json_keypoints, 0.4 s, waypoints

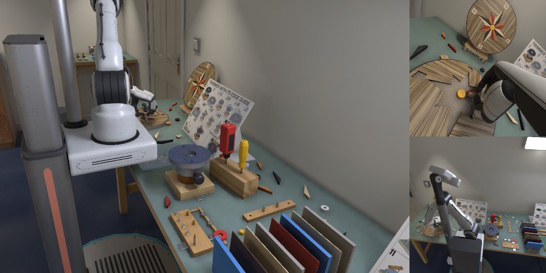R 309 460 858, 9 -2 -100, 99 -13 9, 0, tips 24 49 155, 26 79 157, 9 61 99, -14 58 88, -30 57 80. Base. Camera -112 -1015 1434, 43 80 -41, 89 -45 4
{"arm": {"points": [297.7, 462.2, 977.6, 298.8, 461.7, 857.1, 318.6, 459.1, 859.0], "thumb": [24.3, 49.5, 154.7], "index": [25.8, 79.4, 157.4], "middle": [9.4, 61.5, 99.4], "ring": [-14.1, 58.2, 88.0], "little": [-30.4, 56.8, 79.6]}, "base": [0.0, 0.0, 0.000]}

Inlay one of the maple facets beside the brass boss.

{"arm": {"points": [299.2, 463.6, 974.5, 297.1, 458.7, 854.2, 316.9, 456.5, 855.6], "thumb": [24.2, 51.4, 154.0], "index": [26.0, 78.1, 156.0], "middle": [9.3, 61.5, 99.4], "ring": [-14.3, 58.5, 88.3], "little": [-29.7, 56.3, 80.1]}, "base": [-0.1, 0.0, 0.000]}
